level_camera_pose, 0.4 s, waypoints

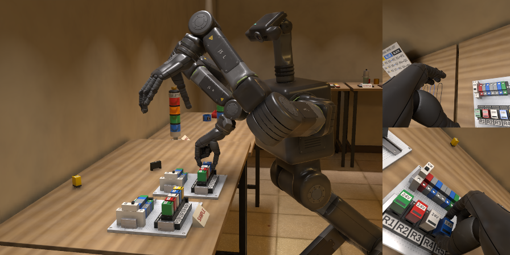R 43 429 1417, 0 100 0, -98 0 21, 14, tips 15 25 124, 15 63 125, 6 45 63, -11 43 56, -22 42 51. L -69 165 1091, 0 100 0, 97 0 25, 96, tips 15 12 123, 21 -106 124, 4 -106 125, -13 -107 122, -28 -104 102. Base. Camera 502, -1 20 98, 100 3 0
R511607604500600500402500521014t500500500i500500500m500500500r500500500l500500500 L483541523500600500597500525096t500500500i500500500m500500500r500500500l500500500 B500500500

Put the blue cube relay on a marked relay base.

R511606604500600500402500520000t501515496i502486496l501500500 B500501500
